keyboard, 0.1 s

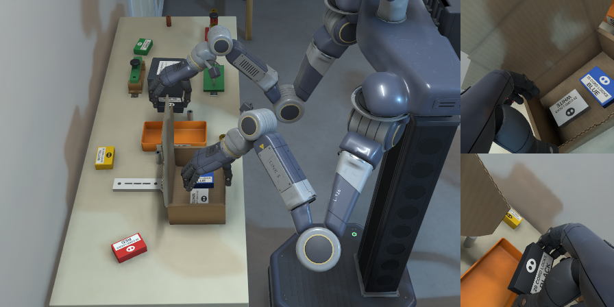R -172 1016 1266, -19 98 -5, -96 -19 -20, 70, tips 15 5 124, 21 90 125, 4 90 125, -13 90 122, -27 83 111. L -51 1019 961, 0 100 0, 100 0 -6, 78, tips 15 0 125, 22 -93 126, 4 -93 126, -13 -93 122, -28 -93 108. Base. Camera 1140, 0 69 72, 100 0 0

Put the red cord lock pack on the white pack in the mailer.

R> d22 r6 s3 e1 j1 x15 L> d3 r3 s23 e3 x1
